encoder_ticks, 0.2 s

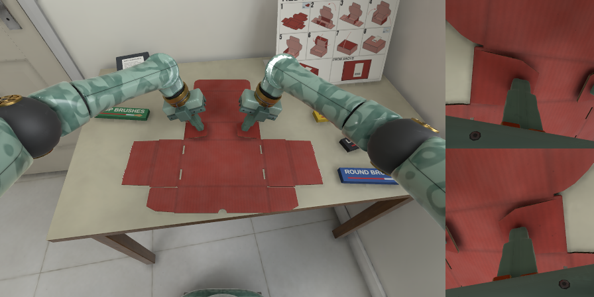R joints 71 13 -67 52 101 -88 57, 606 -72 25, 0 34 -94, 1 -94 -34, 0. L joints 80 16 -87 53 115 -76 54, 606 73 26, 0 -35 -94, 0 -94 35, 0. Torso joints 288. Base. Head 0 55. Camera 159 0 542, 57 0 -82, 0 -100 0
2858,2194,1289,2640,3202,1041,2702,0,2955,2225,1057,2650,3362,1181,2659,0,288,0,0,2048,2048,2673

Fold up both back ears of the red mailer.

2869,2219,1291,2675,3219,1012,2727,0,2969,2258,1061,2691,3371,1163,2678,0,288,0,0,2048,2050,2674
